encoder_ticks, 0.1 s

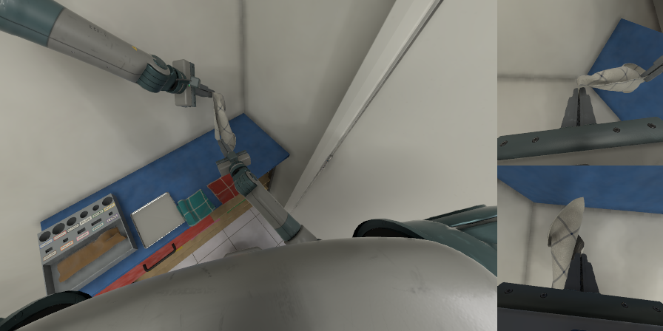R joints 1 3 -32 106 -32 -31 35, 637 1 991, 95 25 -19, -26 97 0, 2. L joints 119 14 -146 102 10 -13 -128, 733 5 1175, 53 -50 -68, -71 16 -68, 2. Torso joints 897. Base. Head -12 58. Camera 123 -14 1607, 51 -11 -85, -21 -98 0
2064,2083,1683,3252,1684,1691,2441,2,3406,2207,384,3214,2166,1900,596,2,897,0,0,2048,1911,2709

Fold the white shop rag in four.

2063,2083,1683,3252,1684,1691,2441,0,3406,2207,384,3214,2166,1900,596,0,897,0,0,2048,1911,2709
